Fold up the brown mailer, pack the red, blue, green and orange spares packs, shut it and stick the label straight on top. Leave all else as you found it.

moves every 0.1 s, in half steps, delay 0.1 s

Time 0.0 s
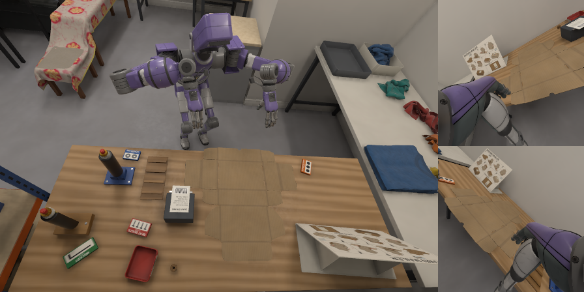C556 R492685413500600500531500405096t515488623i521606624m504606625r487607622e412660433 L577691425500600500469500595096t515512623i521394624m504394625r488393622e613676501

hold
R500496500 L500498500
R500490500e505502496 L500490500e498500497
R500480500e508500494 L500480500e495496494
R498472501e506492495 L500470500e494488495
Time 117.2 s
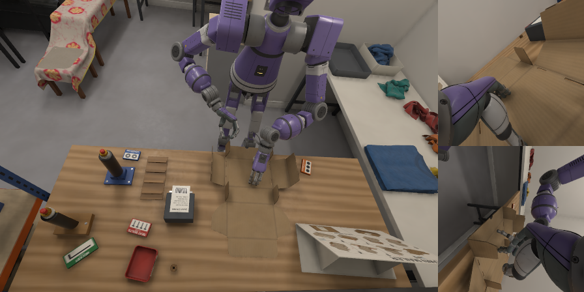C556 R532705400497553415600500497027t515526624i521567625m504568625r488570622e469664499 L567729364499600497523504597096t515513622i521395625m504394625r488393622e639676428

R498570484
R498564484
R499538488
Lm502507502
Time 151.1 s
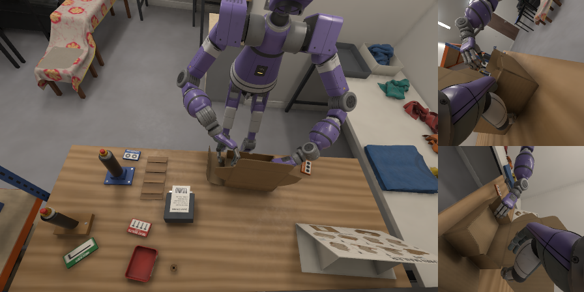C556 R527696363501582443597486482040t515519624i521574625m504574625r488575621e478674457 L591728359478586454597518486006t513462622i521442623m505440624r488440621e666659428

R465466503535504487500
R461474504535504487500
R457484502533504488500
R451492501535504487500
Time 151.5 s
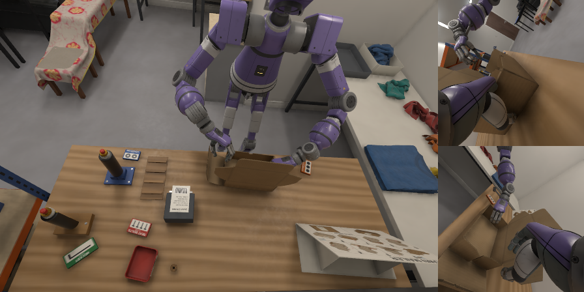C556 R520689365509593465595482475040t515519624i521574625m504574625r488575621e473668452 L591728359478586454597518486006t513462622i521442623m505440624r488440621e666659428

R447500502535504487500
R444504502532504486500
R437514502523504488500
R427522502514506489500
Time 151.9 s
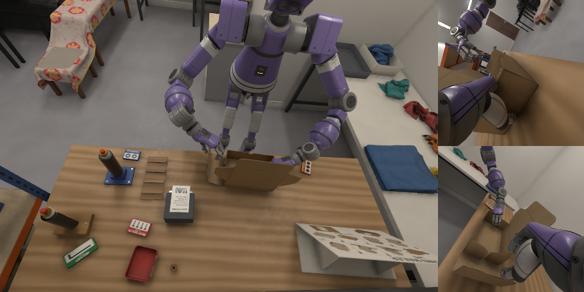C556 R508689367518598487592479468040t515519624i521574625m504574625r488575621e470664448 L591728359478586454597518486006t513462622i521442623m505440624r488440621e666659428

R418538504507510490500
R417552502500510487500
R443576500495508484500
R477592500490504480500
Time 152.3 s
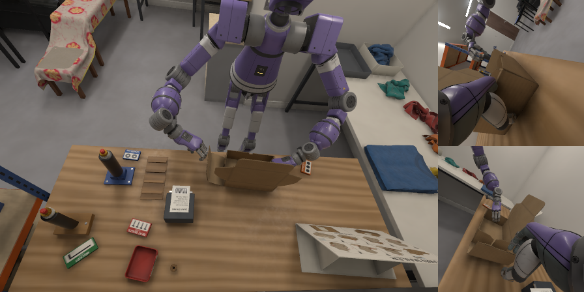C556 R492697368527596489588471462040t515519624i521574625m504574625r488575621e469664451 L591728359478586454597518486006t513462622i521442623m505440624r488440621e666659428

R520588497488502477500
R546574495489500476500
R539544496494500485500
R518518497
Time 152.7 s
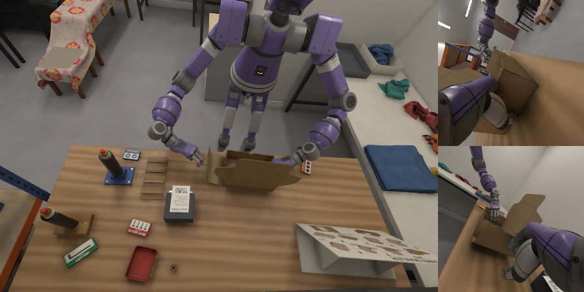C556 R497714368543588481581453464040t515519624i521574625m504574625r488575621e477671450 L591728359478586454597518486006t513462622i521442623m505440624r488440621e666659428

hold
hold
R530490487500486497500
R560476480498472494500t500498500i500502500m500502500r500502500
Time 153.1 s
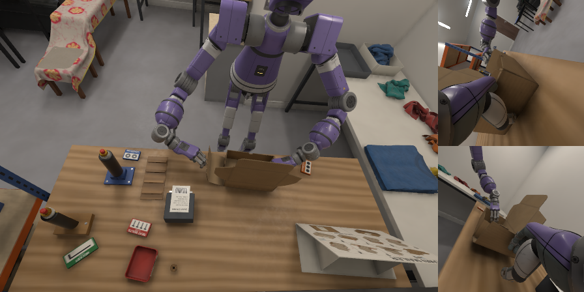C556 R498714368543588481581453465040t515519624i521574625m504574625r488575621e478671449 L591728359478586454597518486006t513462622i521442623m505440624r488440621e666659428

R578462477497466492500
R580460483499468496500t500497500i500503500m500503500r500502500
R584466485501470494500t500497500i500503500m500504500r500503500
R586476486501472494500i501504500m500502500
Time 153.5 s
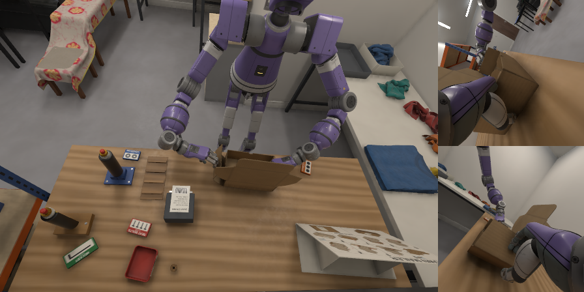C556 R515706365550586491585449485044t515517624i521576625m504577625r488577621e484669438 L591728359478586454597518486006t513461622i521442623m505440624r488440621e666659428

R578494487500478497500t500497500i501505500m500502500r500503500
R567512490501486502500i501505500
R555524494501494514500
R544530495500500527500i499500500
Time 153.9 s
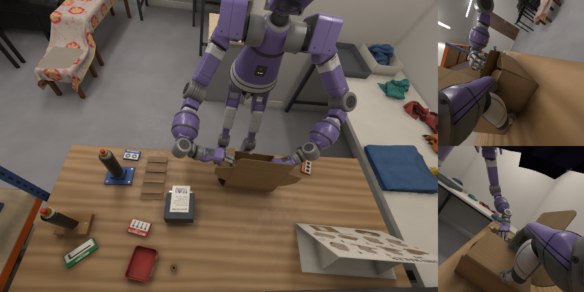C556 R530705364552586498586448497049t515516624i522581625m504579625r488580621e490669433 L591728359478586454597518486006t513462622i521442623m505440624r488440621e666659428

R535544497502500533500
R526552498505500536500t500490502i500497500m500499500r500499500
R517554500504500539500t499484504
R518560501504500539500t499485504i500498500m500498500r500498500
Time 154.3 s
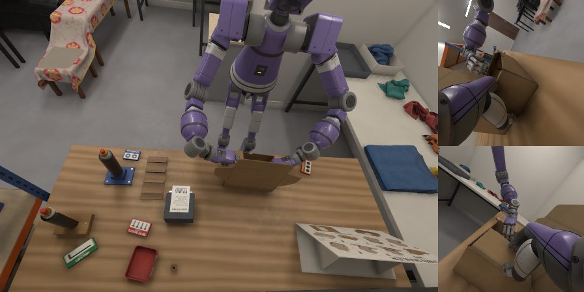C556 R535708363528596498596472497035t516529620i521580625m504579625r488580621e491668432 L591728359478586453597518486006t513462622i521442623m505440624r488440621e665659428

R517558502503500540500i500498500 Lt504490497
R508546501497502537500t499484504i500497500m500497500r500498500
R496540501484502522500m500498500r500498500
R487546502472502509500t500485503i500498500m500498500r500498500
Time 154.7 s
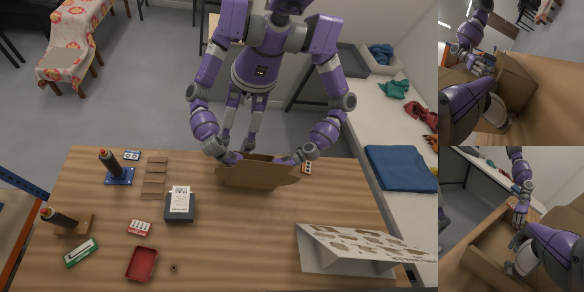C556 R539714363501600496600499497029t515532621i521577625m504576625r488578621e492669432 L591728359478586454597518487006t513461622i521442623m505440624r488440621e666659428

R482554506464502502500i500498500m500498500r500497500
R476560505464502499500t501486503i500498500m500497500
R472570503466500501500i500497500m500497500r500497500
R467572502467500499500t506490504
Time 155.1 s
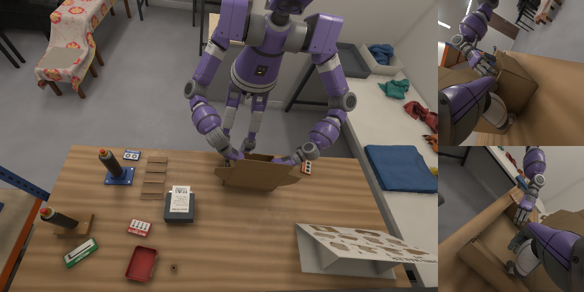C556 R539717363498595469600501497020t509538620i521574625m504574625r488575621e489675444 L591728359478586454597518487006t513461622i521442623m505440624r488440621e665659428

R462558499472498499500t507492505i500495500m500495500r500496500
R456548498476498498500t508491505i500495500m500495500r500496500
R458544497488496494500t508490506i500495500m500495500r500496500 L501532502t504490497m500502500
R460544497499494488500t508490506i500495500m500495500r500496500
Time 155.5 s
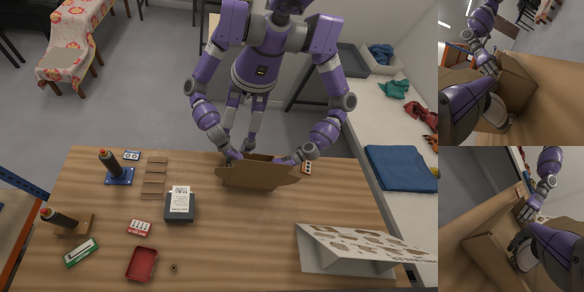C556 R538720362496586449600503498003t507551618i521569625m504568625r488570621e487677450 L591728359478586453598518487006t513461622i521442624m505440624r488440621e665659428

R460544497502494483500t508489506i500495500m500495500r500496500
R462544499503492480500t508490506i500495500m500495500r500496500
R495504494502500499500t507486507i500494500m500493500r500493500 L495504494502500499500
R498506494501502502500t506474507r500493500
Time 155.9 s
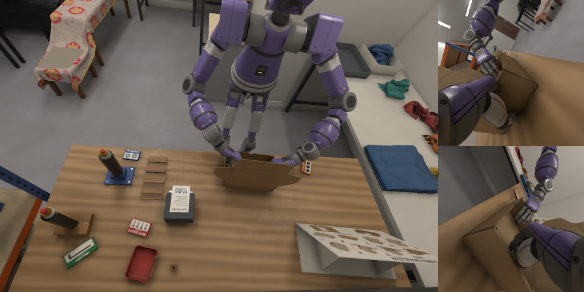C556 R537720362503586449600497500000t507557618i521563625m504565626r488565621e486676450 L591728359478586454598518487006t513461622i521441624m504440624r488439621e666658427

R498506494t507472505m500495499 Lt504490497i500505499m500503499
Rt509476502 Lt503490497
Rt509479502 L507506502i499507498m500505498
Rt508481502 Lt502492497i499509497m500507497r500505498
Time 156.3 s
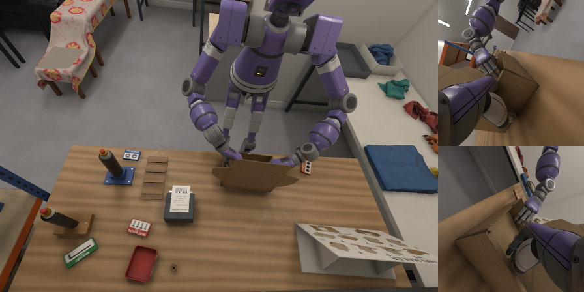C556 R538720361501586449600499500005t513538623i521559625m504559626r488559621e486677450 L590728359479587455598517487005t514459622i521439625m504438625r488437622e665659426

Lt501493498i499510497
Lt501494498
Rt503485503
R485510504501502502500t502486503i500501500m500501500r500502500 L510508500497502500500
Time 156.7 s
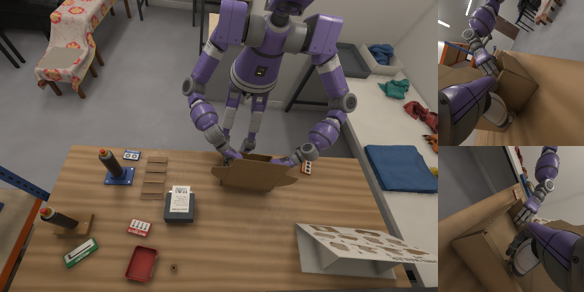C556 R539719360501586449600498500010t517533623i521559625m504559625r488559621e487677450 L589727359478587455598518487005t514458622i521439625m504438625r487436622e665659427

R490506500504510505500 L504506495496506501500
R498502497503516508500t502488502 L497506492496508501500
R504500495504518509500t501490501 L493506490496510501500
R508498497505518514500t499491500i500503500m500503500r500502500 L490504493496510501500t501492497m500505498
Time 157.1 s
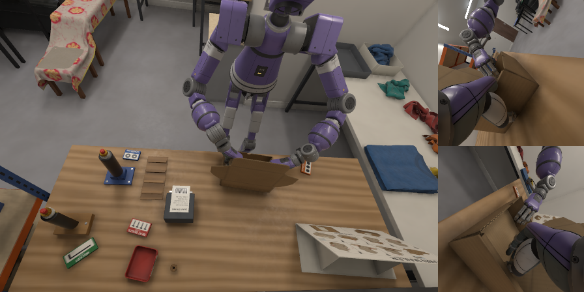C556 R539719360493587451600503492019t519526626i521560625m504560626r488561621e489677449 L588727358476586455597517482005t514460622i521440625m504439625r487438622e663660425

R506494498506518521500t498495500 L494506495496506501500t501490497m500505498r500503499
R506492501507518530500t498495499i500505500m500505500r500504500
R504492502509518533500t498497499
R503492500509518533500t498496499i500505500m500505500r500505500
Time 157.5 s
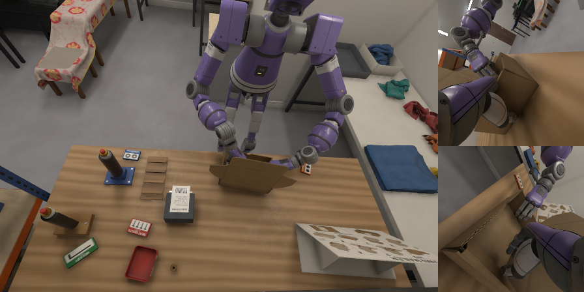C556 R540717360473586457596520480027t517522625i521564625m504564625r488564621e494678445 L587727356474585455596517479005t514460623i521441625m504440625r487439621e662660425

R500494500509518533500
R498494501511518532500t499495500i500505500m500505500r500505500
R501494502511516532500 Lt500490496
R501494502509512528500t500494500i500505500m500505500r500506500
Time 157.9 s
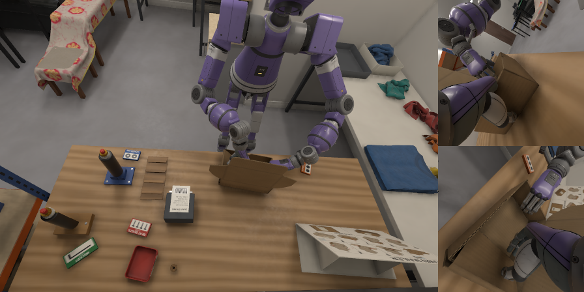C556 R539715360448579468585544470035t514519624i521569625m504570625r488570621e502677437 L587727356474585455596517479005t514460623i521441625m504440625r487439622e662660425

R498496501508508521500t500498500i500504500
R494494502505506514500i500505500m500505500r500506500
R490496503i500504500m500504500
R487496502t501499500i500505500m500505500r500505500
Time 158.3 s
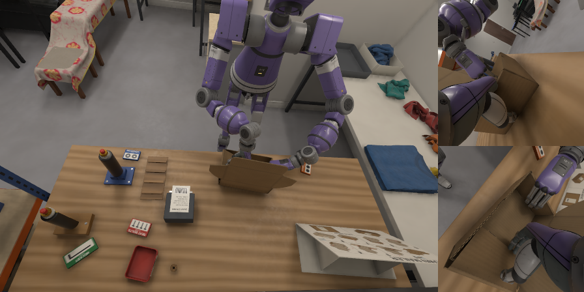C556 R538713361436572475576556468046t514516624i521578626m504575626r488576621e505675434 L587727356474586455596517479005t514460623i521441625m504440625r487439622e662660425

R487498502500500497500t501498500m500504500
R488498501502498496500t500496500i499502499m500505499r500504500 Lt499490496
R488500501502496493500i499501499r500504500
R487500500503496490500t500495500i499501499m500505500r500505500
